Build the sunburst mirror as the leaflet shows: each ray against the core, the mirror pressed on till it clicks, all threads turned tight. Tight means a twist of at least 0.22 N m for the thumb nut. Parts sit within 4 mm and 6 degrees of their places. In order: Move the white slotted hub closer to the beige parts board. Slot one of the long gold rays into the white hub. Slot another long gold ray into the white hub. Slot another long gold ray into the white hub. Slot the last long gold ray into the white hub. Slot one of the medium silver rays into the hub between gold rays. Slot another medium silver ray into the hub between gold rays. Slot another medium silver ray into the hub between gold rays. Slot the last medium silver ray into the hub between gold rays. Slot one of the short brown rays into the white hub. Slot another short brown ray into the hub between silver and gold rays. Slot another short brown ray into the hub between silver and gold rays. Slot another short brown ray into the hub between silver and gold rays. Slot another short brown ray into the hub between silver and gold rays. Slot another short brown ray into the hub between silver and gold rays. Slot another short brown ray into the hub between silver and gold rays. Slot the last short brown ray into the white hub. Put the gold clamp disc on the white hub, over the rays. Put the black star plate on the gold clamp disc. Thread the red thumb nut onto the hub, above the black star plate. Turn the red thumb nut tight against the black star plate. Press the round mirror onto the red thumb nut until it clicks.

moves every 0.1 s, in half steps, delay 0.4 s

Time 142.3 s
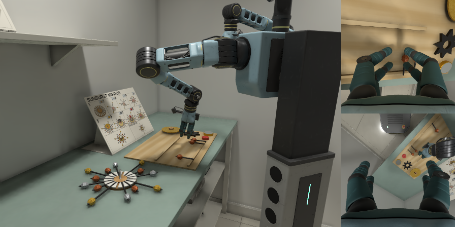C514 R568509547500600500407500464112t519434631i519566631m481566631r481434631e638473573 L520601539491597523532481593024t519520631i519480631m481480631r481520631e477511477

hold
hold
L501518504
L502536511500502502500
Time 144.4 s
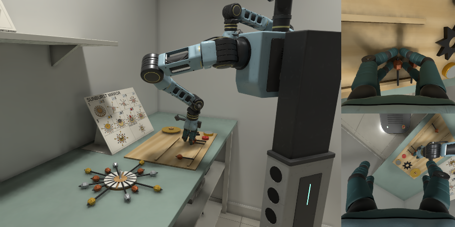C514 R568510547500600500407500464112t519434631i519566631m481566631r481434631e638473573 L523613545492597525536480591000t519508628i519495627m481483631r481516631e481517489

L502488498t500501500i500499500m500509497r500490496
L500476498t500493498i500509496m500517494r500482493
L497456495500502500500t500491496i500513494m500520492r500480491
L490440488500506500500t500494497i500510496m500519492
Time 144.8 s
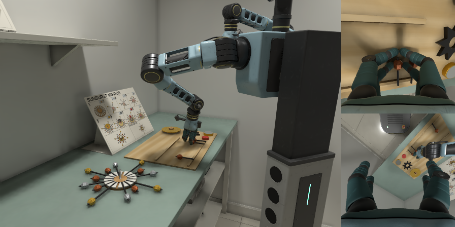C514 R568509547500600500407500464112t519434631i519566631m481566631r481434631e638473573 L523613545492597525536480591004t519511629i519492628m481483630r481518631e481517489

L469438468498516502500t500497499i500505498m500517493r500483493
L447446447495528503500t500504502i500495503m500507498r500493498
L417464421493542505500t500506502i500491503m500504499r500496499
L397480401493552505500t500505502i500492503
